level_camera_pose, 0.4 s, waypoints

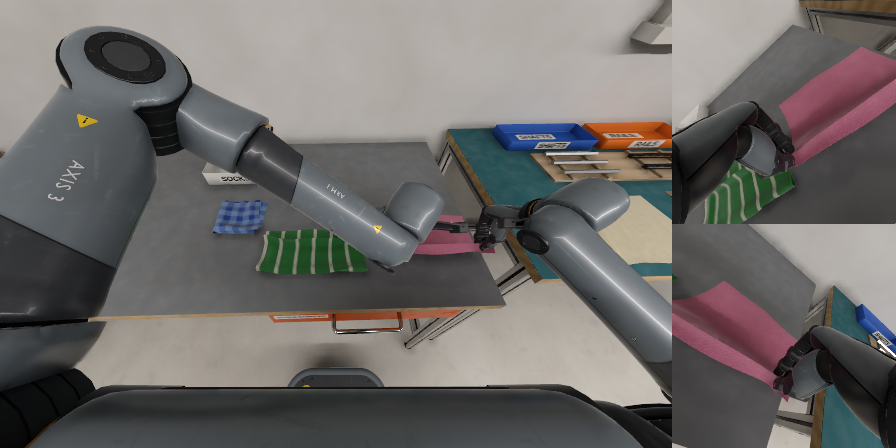R 356 456 302, -1 99 -15, 5 15 99, 0, tips 17 35 124, 24 51 125, 6 51 124, -13 47 121. L 133 460 303, 0 99 -13, 0 -13 -99, 0, tips 17 -34 124, 24 -50 124, 6 -46 124, -13 -47 121. Base. Head 0 52. Camera 1361, 0 79 62, 100 0 0
R589614325499599485505515599000t500500500i500500500m500500500r500500500 L533615326500599487500487401000t500500500i500500500m500500500r500500500 B500500500 E500500

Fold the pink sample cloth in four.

R590613317499598482505518598000t502516495i499491497m500496498 L533614317500599483500483401000t502481493i499510496m500504497r500499500
